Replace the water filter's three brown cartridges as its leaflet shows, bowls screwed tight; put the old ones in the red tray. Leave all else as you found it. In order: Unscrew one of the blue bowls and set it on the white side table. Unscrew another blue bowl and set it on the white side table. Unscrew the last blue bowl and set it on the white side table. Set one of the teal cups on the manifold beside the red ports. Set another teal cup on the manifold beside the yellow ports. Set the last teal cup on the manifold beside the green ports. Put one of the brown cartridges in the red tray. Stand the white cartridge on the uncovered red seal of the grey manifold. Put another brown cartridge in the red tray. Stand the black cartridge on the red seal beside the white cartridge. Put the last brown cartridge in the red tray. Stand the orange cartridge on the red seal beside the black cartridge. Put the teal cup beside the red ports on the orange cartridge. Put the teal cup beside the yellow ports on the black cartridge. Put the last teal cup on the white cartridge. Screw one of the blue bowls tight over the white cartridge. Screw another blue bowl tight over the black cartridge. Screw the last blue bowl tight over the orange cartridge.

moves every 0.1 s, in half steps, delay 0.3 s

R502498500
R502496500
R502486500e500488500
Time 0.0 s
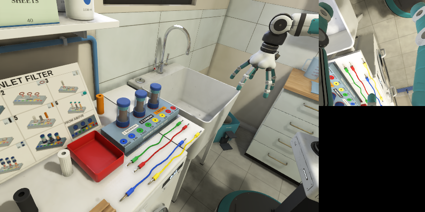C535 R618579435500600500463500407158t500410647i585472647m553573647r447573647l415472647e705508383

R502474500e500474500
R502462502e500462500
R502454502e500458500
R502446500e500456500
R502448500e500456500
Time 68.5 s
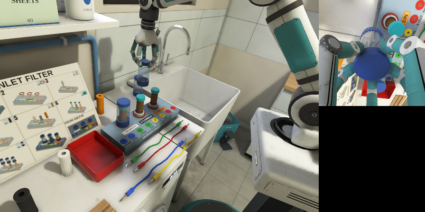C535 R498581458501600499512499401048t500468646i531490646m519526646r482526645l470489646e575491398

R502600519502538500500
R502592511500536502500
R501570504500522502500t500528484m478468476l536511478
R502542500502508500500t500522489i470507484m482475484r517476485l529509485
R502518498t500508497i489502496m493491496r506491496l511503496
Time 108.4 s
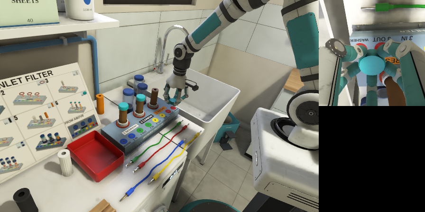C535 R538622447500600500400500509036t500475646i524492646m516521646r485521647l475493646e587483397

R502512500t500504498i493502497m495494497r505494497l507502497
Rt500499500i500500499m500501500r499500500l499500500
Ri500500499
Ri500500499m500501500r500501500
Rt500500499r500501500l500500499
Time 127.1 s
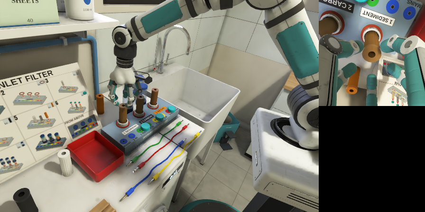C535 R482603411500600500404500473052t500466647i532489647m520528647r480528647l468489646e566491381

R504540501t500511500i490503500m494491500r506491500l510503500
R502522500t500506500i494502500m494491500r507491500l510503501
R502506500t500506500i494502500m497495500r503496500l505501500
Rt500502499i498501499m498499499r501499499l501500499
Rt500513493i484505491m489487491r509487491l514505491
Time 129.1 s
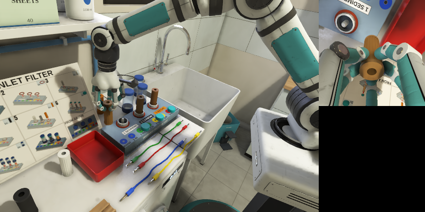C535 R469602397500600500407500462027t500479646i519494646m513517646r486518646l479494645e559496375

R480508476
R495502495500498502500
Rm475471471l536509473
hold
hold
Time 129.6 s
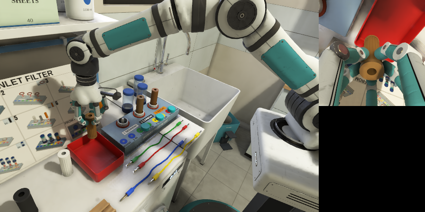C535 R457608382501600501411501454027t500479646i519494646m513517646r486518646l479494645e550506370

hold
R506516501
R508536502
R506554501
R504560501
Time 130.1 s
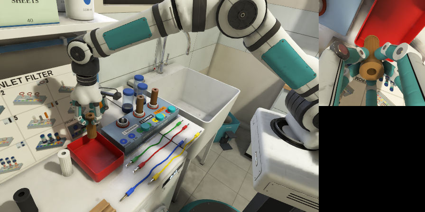C535 R457608383500600501411500454027t500479646i519494645m513518646r486518646l479493645e550506370

R504550501
R504530501t500521487i473509482m480477480r520475480l529507481
R504510501t500508496i490503495m493491495r507491495l511503495
Rt500499500i500500501m500500501r500500501l500500501
R502500500i501500500m500501500r500501500l499500500
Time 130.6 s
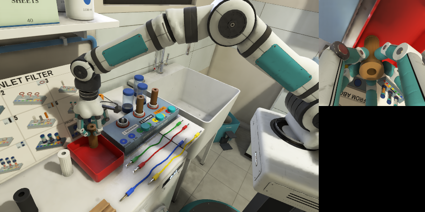C535 R457622383500600500411500454027t500479646i519494646m513518646r486518646l479493645e547511370

Rm500500499r500500499
Rt500500499i500500499m500500499r500500499l500500499
Rt500498499i502499499m501502499r499502499l498499499
Rt500493500i507498500m504505500r497505500l494498500
Rt500492500i509497500m504506500r496506500l493497500
Rt500495501i506498501m503504501r498504501l496498501
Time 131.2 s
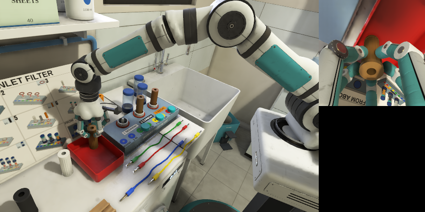C535 R457623383500600500411500454033t500477646i522493646m514519646r484520646l476493646e547512370

Rr500501501
Rr501500500l501500500
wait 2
R502472500t500497500i503499500m502503500r498503500l497499500
R502448498
R496430487500494500500
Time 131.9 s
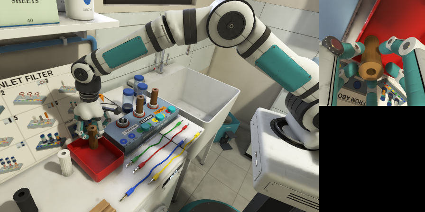C535 R457623383500600500411500454045t500469647i530490647m518525647r482525647l471490646e547512370

R491434472498490500500
R477458440498488500500
R466490416500488500500
R460512402500488500500
R462516405500488500500
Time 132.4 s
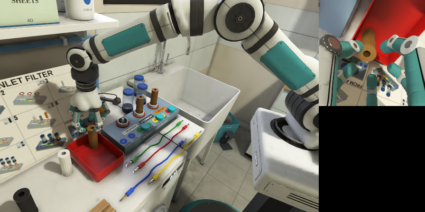C535 R456611380500600500413500450052t500466647i532490647m520528647r480527647l468489646e549507369

R469514418500488500500
R476510438500488502500
R488506467
R498500489
hold
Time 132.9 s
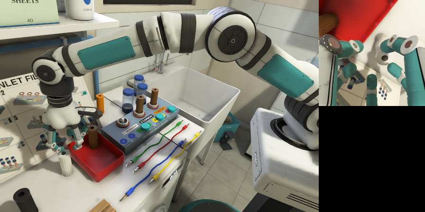C535 R446612356501600500419501441052t500466647i532489647m520528647r480528647l468489646e543518358

hold
R504520503t500502500i498501500m498498500r501499500l501501500
R502540502t500506500i495502500m496495500r503496500l504502500
R502548502t500509500i492503500m495493500r505493500l508503500
R502538502t500511500i490503500m494491500r506491500l510503500
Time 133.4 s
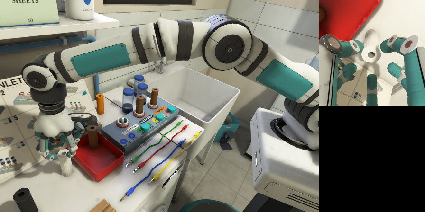C535 R444613351500600500421500438052t500466647i532489647m520528647r480528647l468489646e542520356

R504522503t500506500i490503500m496495500r506491500l511503500
Rt500506500i495502500m496495500r503495500l505501500
Rt500502499i498500499m498497498r501498499l501500499
Rt500512494i485505491m489485491r510487491l514505492
Rt500521487i473509482m482476481r517477481l527509482
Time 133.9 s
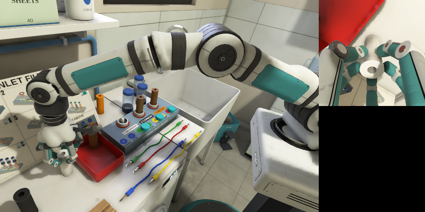C535 R444623352500600500421500438032t500477647i523493647m515520647r486520647l477493647e540525356

Rt500521487i473509482m482476481r518476481l527509482
R502494500t500518490i477508486m484479485r515479485l524507486
R504478501t500519489i476508484m483477483r517478483l525507484
R504458501t500520489i475508484r517477483l526507484
R507432507500504500500t500520488m483477482
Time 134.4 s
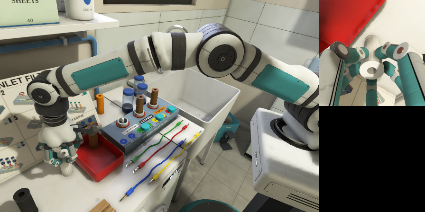C535 R444624352500600500421500438028t500479646i520493646m513518646r486518646l478494646e540525356

R511412516500510500500r517477482
R525412538500514500500
R540424557500514500500
R549438571498514500500
R552448578498512500500t500523486i472510480m480474479r519475479l530508480
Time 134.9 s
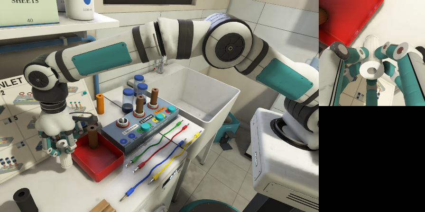C535 R445611353500600500419500441028t500479646i520493646m514518646r486518646l478493646e543518357

R553464582500512500500t500522487i473509482m481475480r519476480l529508481
R556476587500514498500t500520488i475508484m482477482r518477482l526507483
R558490589500514498500
R558500589500514500500t500521488i474509483m481476481r519476481l528508482
R558510587502512500500t500520488i475508484m482477482r518477482l526507483
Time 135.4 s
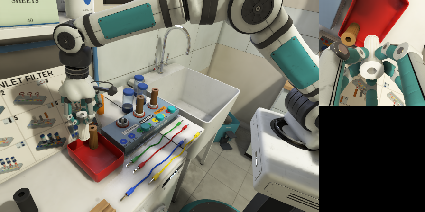C535 R457596371499600499412499452028t500479646i520494646m514518646r486518646l478493646e554501365

R558518587502512500500
R557526585500514498500
R553532582500514498500
R545528570500514500500
R535520552500512500500
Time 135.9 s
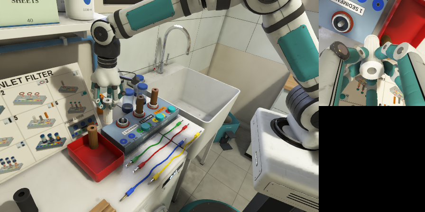C535 R471597395499600500407499463028t500479646i520493646m513518646r486518646l478493646e563492374

R521508529
R508502510502502500500
hold
hold
hold
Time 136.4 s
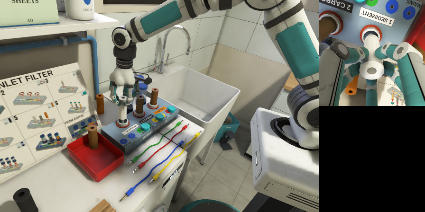C535 R481604411500600499404500473028t500479646i520493646m513518646r486518646l478493646e565491381

hold
R504510501
R506524501
R506534501
R504534501i476509484m481478482l527506483
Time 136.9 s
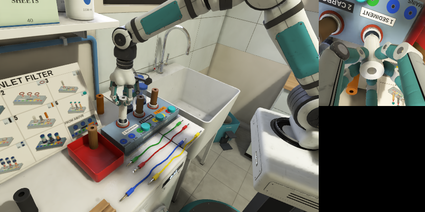C535 R481604411500600500404500473028t500479646i520493646m513518646r486518646l478493646e566491381

R502528500
R502520500
R502510500
hold
R504500501t500522487i474508483m481476480r519476480l528507482
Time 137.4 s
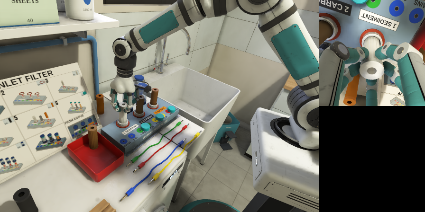C535 R482612411500600500404500473028t500479646i520494646m513519646r486518646l479493646e563494382

Rt500520488i476508485m482477482r518478482l526507484
Rt500516491i481506489m486482487r514483487l521505488
Rt500505498i493502497m495494497r505494497l507502497
Rt500499500i500501500m500501500r500500501l500499500
R502500500i501500500r500501500
Rl500500499
Rt500500499i500500499m500500499r500500499l500500499
Rt500497499i502499499m501502499r499502499l498499499
Rt500492500i507498500m504506500r496506500l493498500
Rt500491501i508497501m505506501r496507500l492497501
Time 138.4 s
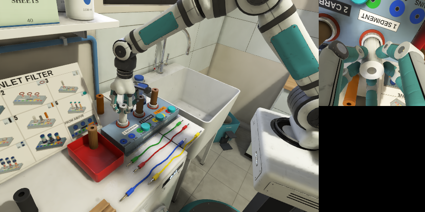C535 R482613411500600500404500473032t500477647i522493646m514520647r485520647l477492646e562495382

Rt500495500i506498501m503503500r498504500l495499501
Rt500499500i502499501m501501500r500501500l499500501
hold
hold
R502478500t500497500i503499500m502502500r498502500l498499500
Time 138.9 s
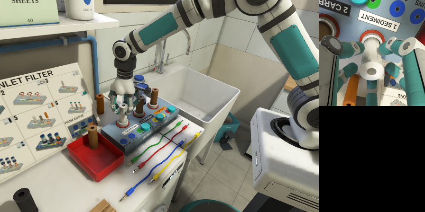C535 R482613411500600500404500473046t500469646i529491647m518525646r482526646l470490646e562495382

R504458503
R507440507500506500500
R513434515498510500500
R530450534498512500500
R546476556500512500500
R555500570500512500500
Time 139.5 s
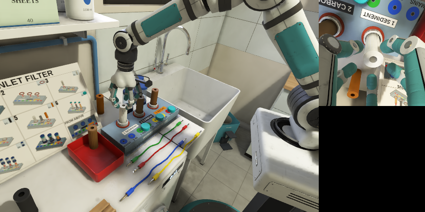C535 R482604412500600500403500476051t500466646i532490647m520527646r480527646l468490647e565492381

R557512572500510500500
R549514561500510500500
R536510544500510500500
R522506523500508500500
hold
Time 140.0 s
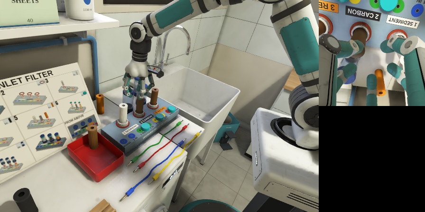C535 R493601425500600499401500485052t500466646i532490647m520527646r480527646l468489647e572488386

hold
hold
hold
R502520500t500501500i498501500m499499500r501499500l502501500
R502542500502500498500t500505500i495502500m497496500r503497500l505502500
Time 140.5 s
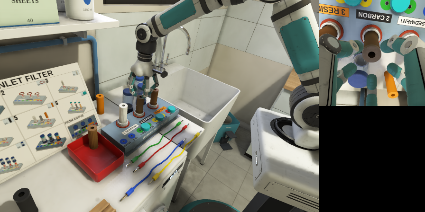C535 R498603431500600499400499491052t500466646i532490647m520527646r480527646l468489647e574487388

R502550500t500508500i491503500m495494500r505494500l508503500
R500540500t500510500i489503500m494492500r506492500l510503500
R502522500t500510500i494502500m494491500r507491500
Rt500504500i494502500m497496500r503496500l505502500
Rt500499500i499500499m500499500l501500499
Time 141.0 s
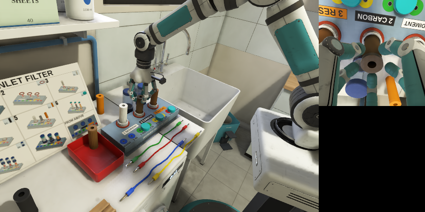C535 R498610431501600500400501491044t500470646i528491647m518524646r482525646l472491647e571490390

Rt500510494i483505491m491487491r509488492l516505491
Rt500521488i471509481m483476481r517476482l529509481
Rt500528482i462513470m477469471r522469471l538512471
Ri463513471r521469472
hold
